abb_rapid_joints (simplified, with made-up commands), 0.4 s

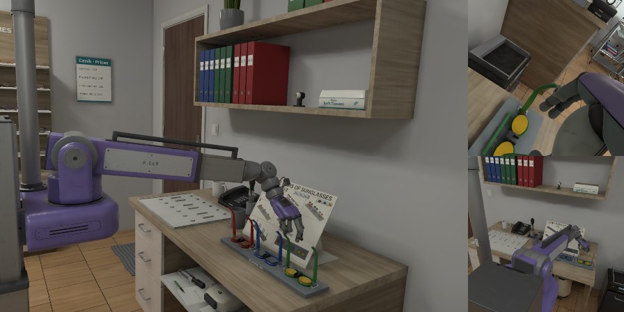R joints 9 82 138 -37 -71 93, 697 -206 173, 15 1 -99, -1 -100 -1, 50, tips 11 17 120, 24 82 123, 7 82 123, -9 31 78, -18 32 70. Torso joints 706. Base. Camera -136 -1061 618, 55 82 -15, 83 -56 4
MoveAbsJ [9.1,81.9,138.1,-36.7,-71.4,93.3], v10, fine, tool0;
g_MoveTo 50.4;
Set_thumb [11.2,16.9,120.2];
Set_index [23.9,82.4,123.1];
Set_middle [6.6,82.3,123.2];
Set_ring [-9.0,31.4,78.3];
Set_little [-18.0,32.0,69.7];
Set_torso [706.1];
Set_base [0.0,0.0,0.0];

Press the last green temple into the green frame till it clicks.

MoveAbsJ [8.8,80.3,145.2,-37.9,-70.5,95.0], v80, fine, tool0;
g_MoveTo 58.8;
Set_thumb [19.6,8.1,123.4];
Set_index [23.9,82.1,122.9];
Set_middle [6.6,82.5,123.2];
Set_ring [-9.1,31.2,77.4];
Set_little [-17.7,32.1,70.4];
Set_torso [704.8];
Set_base [0.1,-0.1,0.0];
